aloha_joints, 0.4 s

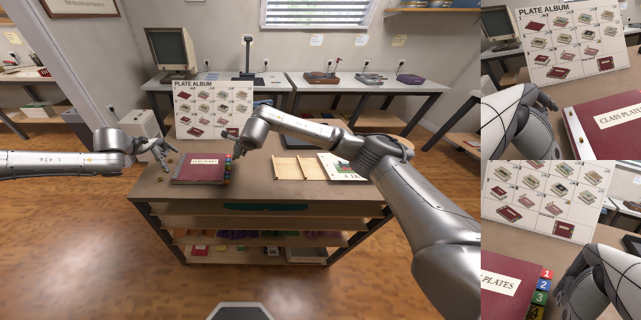R joints 71 36 -60 93 -131 74 -94, 664 27 52, 0 34 -94, 99 -16 -6, 0, tips 22 48 87, 19 51 134, 7 47 80, -11 44 72. L joints 77 83 -101 116 42 -21 97, 652 294 56, 3 -45 -89, -100 -5 -1, 74, tips 9 10 133, 16 -112 134, 6 -47 80, -11 -44 71. Torso joints 691. Base. Head 0 42. Camera 140 2 516, 74 0 -67, 0 -100 0
[1.341, 1.444, -1.765, 2.021, 0.738, -0.360, 1.686, 0.71, 0.009, 0.010, 0.133, 0.016, -0.112, 0.134, 0.006, -0.047, 0.080, -0.011, -0.044, 0.071, 1.241, 0.627, -1.044, 1.625, -2.293, 1.290, -1.634, 0.00, 0.022, 0.048, 0.087, 0.019, 0.051, 0.134, 0.007, 0.047, 0.080, -0.011, 0.044, 0.072, 0.691, 0.000, 0.000, 0.000, 0.001, 0.732]

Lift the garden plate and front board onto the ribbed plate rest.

[1.258, 1.411, -1.727, 1.979, 0.670, -0.338, 1.709, 0.71, 0.009, 0.010, 0.134, 0.016, -0.112, 0.135, 0.006, -0.047, 0.080, -0.011, -0.043, 0.071, 1.210, 0.610, -1.069, 1.612, -2.333, 1.263, -1.615, 0.00, 0.022, 0.048, 0.087, 0.018, 0.052, 0.134, 0.006, 0.047, 0.080, -0.011, 0.043, 0.072, 0.691, 0.000, 0.000, 0.000, 0.003, 0.733]
